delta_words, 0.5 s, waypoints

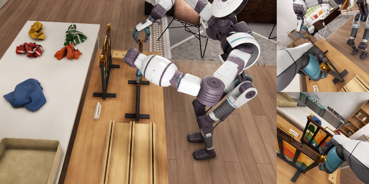R 67 1060 1732, 1 100 1, -100 1 -5, 33, tips 21 31 153, 34 85 155, 8 84 154. L 49 1058 1292, 0 100 -2, -22 -2 -97, 32, tips 21 -32 153, 33 -85 154, 9 -84 154. Base. Camera 1453, 3 67 74, 100 -4 0

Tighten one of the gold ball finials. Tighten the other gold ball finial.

R left 2 up 1 away 2 tipnear 1 ccw 45 open 1t500499500i500501500m501501500 L right 1 near 1 tipaway 1 ccw 45 open 1t500501500i500499500m500499500 B500500500
